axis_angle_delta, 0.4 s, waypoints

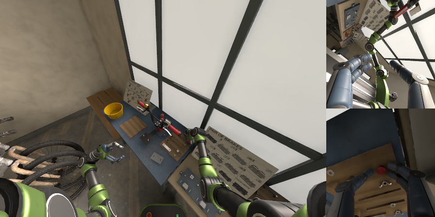R 620 -220 807, 0 -1 -100, -87 -49 0, 31, tips 0 -24 146, 12 23 147, -12 24 147. L 401 259 1053, -8 -99 9, 73 0 69, 40, tips 0 29 146, 12 -28 147, -12 -28 146. Base. Camera 116 1 1703, 72 1 -69, 1 -100 0

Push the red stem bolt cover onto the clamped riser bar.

right position: 0.0 0.0 -0.2; rotation: 0.35 -0.94 -0.01 0.1; gripper: 2.2; thumb: 0.0 0.5 0.0; index: 0.0 -0.5 0.0; middle: 0.0 -0.5 0.0
left position: 0.0 0.0 0.0; gripper: 4.0; thumb: 0.0 0.0 0.0; index: 0.0 0.0 0.0; middle: 0.0 0.1 0.0
base: 0.0 0.0 0.0
